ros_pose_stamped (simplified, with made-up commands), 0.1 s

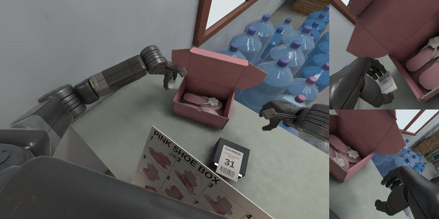R 441 -250 162, 4 1 -100, 100 9 4, 41, tips 15 19 124, 21 74 125, 4 75 125, -13 75 122, -27 77 109. L 545 145 141, 0 0 -100, -98 18 0, 51, tips 15 -14 124, 21 -80 125, 4 -80 125, -12 -77 122, -27 -76 109. Base. Head 17 56. Camera 61 20 667, 53 16 -83, 29 -96 0
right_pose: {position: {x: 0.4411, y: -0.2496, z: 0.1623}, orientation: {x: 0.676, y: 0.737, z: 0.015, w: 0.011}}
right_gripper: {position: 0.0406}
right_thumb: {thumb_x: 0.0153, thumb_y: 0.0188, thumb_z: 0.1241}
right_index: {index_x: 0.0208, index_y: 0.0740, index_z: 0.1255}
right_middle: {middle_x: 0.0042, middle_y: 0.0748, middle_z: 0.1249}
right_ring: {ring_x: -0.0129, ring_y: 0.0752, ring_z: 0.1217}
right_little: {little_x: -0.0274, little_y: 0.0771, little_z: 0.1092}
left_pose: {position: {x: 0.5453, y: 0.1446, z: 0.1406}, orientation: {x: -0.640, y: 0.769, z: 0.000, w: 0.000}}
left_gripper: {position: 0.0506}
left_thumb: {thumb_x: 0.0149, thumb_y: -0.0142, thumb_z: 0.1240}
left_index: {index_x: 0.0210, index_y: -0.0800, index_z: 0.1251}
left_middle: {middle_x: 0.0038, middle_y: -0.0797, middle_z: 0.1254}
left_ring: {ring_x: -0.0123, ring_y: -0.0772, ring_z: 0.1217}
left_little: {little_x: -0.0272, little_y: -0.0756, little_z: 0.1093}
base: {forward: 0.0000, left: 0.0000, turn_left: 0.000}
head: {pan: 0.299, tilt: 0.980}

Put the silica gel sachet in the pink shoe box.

right_pose: {position: {x: 0.4411, y: -0.2498, z: 0.1621}, orientation: {x: 0.676, y: 0.737, z: 0.016, w: 0.011}}
right_gripper: {position: 0.0405}
right_thumb: {thumb_x: 0.0154, thumb_y: 0.0189, thumb_z: 0.1240}
right_middle: {middle_x: 0.0042, middle_y: 0.0740, middle_z: 0.1250}
right_ring: {ring_x: -0.0124, ring_y: 0.0748, ring_z: 0.1213}
right_little: {little_x: -0.0277, little_y: 0.0771, little_z: 0.1091}
left_pose: {position: {x: 0.5445, y: 0.0891, z: 0.1381}, orientation: {x: -0.653, y: 0.757, z: 0.001, w: 0.000}}
left_gripper: {position: 0.0358}
left_thumb: {thumb_x: 0.0150, thumb_y: -0.0278, thumb_z: 0.1222}
left_index: {index_x: 0.0209, index_y: -0.0742, index_z: 0.1245}
left_middle: {middle_x: 0.0039, middle_y: -0.0739, middle_z: 0.1244}
left_ring: {ring_x: -0.0123, ring_y: -0.0765, ring_z: 0.1217}
left_little: {little_x: -0.0273, little_y: -0.0754, little_z: 0.1094}
base: {forward: 0.0001, left: 0.0000, turn_left: 0.000}
